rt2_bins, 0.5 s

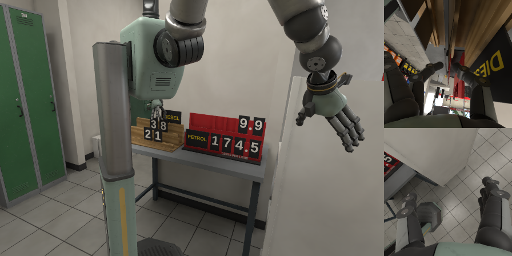R 354 -562 383, 58 8 -81, 0 -100 -10, 126, tips 0 -75 145, 23 74 147, 0 74 147, -23 74 147. L 301 484 187, 23 -49 -84, 83 54 -9, 18, tips 0 18 145, 23 -103 129, 0 -17 147, -23 -101 131. Base. Camera -238 -831 529, 49 82 -28, 86 -50 4

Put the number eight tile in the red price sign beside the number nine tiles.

0 128 128 128 128 128 128 0 128 128 128 128 128 128 128 128 128 128 128 128 127 129 119 128 128 128 219 128 128 128 128 128 128 128 128 128 128 128 128 128 128 128
